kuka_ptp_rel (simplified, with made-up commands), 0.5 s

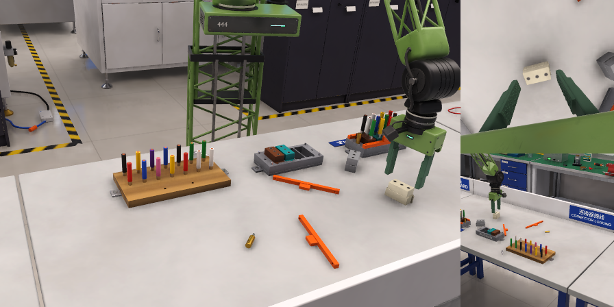R joints -16 64 79 0 37 75, 981 255 56, 0 0 -100, -86 -50 0, 69. Torso joints 816. Base. Camera 1832 -333 583, -87 17 -46, 16 98 6

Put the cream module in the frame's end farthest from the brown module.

PTP_REL {A1 0.00, A2 0.28, A3 -0.11, A4 0.00, A5 -0.17, A6 0.01}
